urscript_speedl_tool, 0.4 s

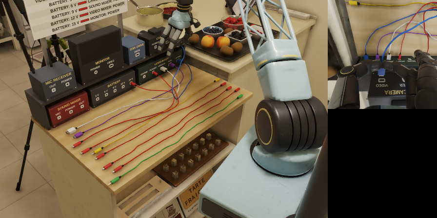R 68 655 1425, -8 100 4, -73 -3 -68, 0, tips 0 -13 158, 30 94 177, 0 8 161, -30 94 177. Camera 832, 0 59 81, 100 0 0

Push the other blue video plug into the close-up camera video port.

speedl(in_tool([-0.039, 0.004, 0.012, 0.00, 0.00, 0.00]), a=5)
rq_move(255)
set_thumb([0.000, 0.000, 0.000])
set_index([0.000, 0.000, 0.000])
set_middle([0.000, 0.000, 0.000])
set_ring([0.000, 0.000, 0.000])
